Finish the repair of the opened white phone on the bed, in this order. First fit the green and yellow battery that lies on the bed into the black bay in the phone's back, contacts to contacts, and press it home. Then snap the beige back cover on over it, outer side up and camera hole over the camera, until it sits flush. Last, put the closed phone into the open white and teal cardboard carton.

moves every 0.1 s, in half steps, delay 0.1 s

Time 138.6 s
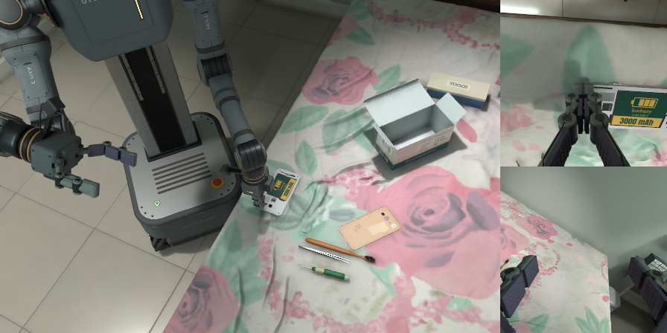C555 R427664362592513464474450417106e357718432 L475797423501600499547500588000e450737501

L500502502502670500500
L500502502500670500500
L500502502500670498500
L500502502500670498500
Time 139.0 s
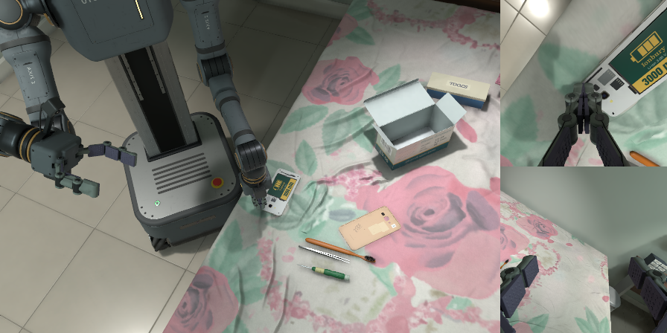C555 R427664362592513464474450417106e357718432 L475797423500600500598500518000e450737501

L500502502500670498500
L500502502502670500500
L500502502502670500500
L500502502500670500500
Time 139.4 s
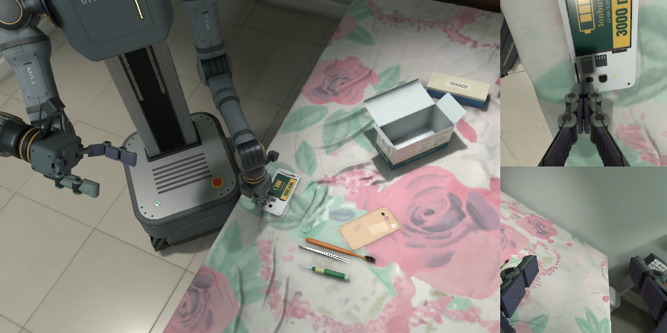C555 R427664362592513464474450417106e357718432 L475797423500600500575499434000e450737501

L500502502500670500500
L500502502500670500500
L500502502500670498500
L500502502500670498500
